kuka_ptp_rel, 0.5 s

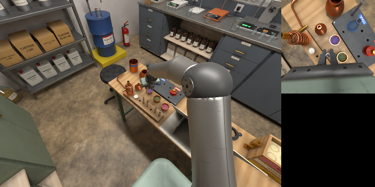R joints -51 43 8 89 -7 29 0, 392 551 140, 16 30 -94, 88 -47 0, 11. Torso joints 542. Base. Head 46 53. Camera -16 203 766, 42 43 -80, 71 -70 0

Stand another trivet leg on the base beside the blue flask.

PTP_REL {A1 9.13, A2 9.30, A3 2.81, A4 -17.27, A5 0.63, A6 8.46, A7 -9.30}
GRIP(0.3)
